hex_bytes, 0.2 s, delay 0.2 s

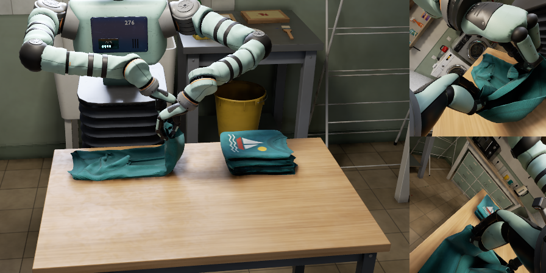R -104 818 1698, 0 100 -1, 99 0 12, 0, tips 14 35 103, 17 48 105, 4 48 105. L -91 819 1587, 0 100 0, 99 0 12, 0, tips 14 -35 103, 17 -49 105, 3 -48 104. Base. Camera 941, 1 46 89, 100 -2 0

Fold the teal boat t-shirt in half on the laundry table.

7FA73070F800800800FF08008008008008008008008008007F9731713800800800FFF800800800800800800800800800800800800
